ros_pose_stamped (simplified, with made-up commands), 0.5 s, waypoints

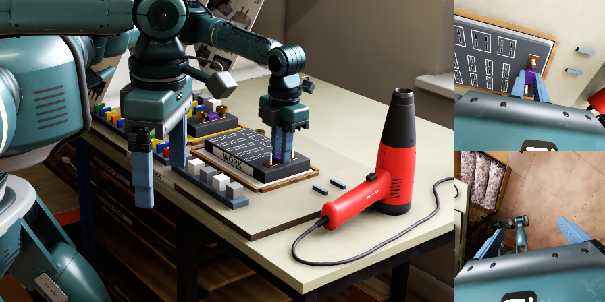R 405 -299 1092, 0 0 -100, 0 -100 0, 110. L 429 362 847, -1 0 -100, 78 -63 -1, 18. Base. Camera 700 -1094 1491, -24 89 -40, 96 26 1
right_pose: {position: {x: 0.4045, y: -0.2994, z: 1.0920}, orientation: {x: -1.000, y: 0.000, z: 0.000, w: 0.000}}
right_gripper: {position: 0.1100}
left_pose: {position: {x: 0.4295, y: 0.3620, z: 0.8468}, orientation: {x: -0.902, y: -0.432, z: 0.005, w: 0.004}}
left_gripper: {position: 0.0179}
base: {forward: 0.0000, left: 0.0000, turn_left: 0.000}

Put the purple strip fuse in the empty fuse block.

right_pose: {position: {x: 0.4047, y: -0.2993, z: 1.0918}, orientation: {x: -1.000, y: 0.000, z: 0.000, w: 0.000}}
left_pose: {position: {x: 0.4294, y: 0.3620, z: 0.8457}, orientation: {x: -0.904, y: -0.428, z: 0.005, w: 0.004}}
left_gripper: {position: 0.0329}
base: {forward: -0.0002, left: -0.0001, turn_left: 0.000}
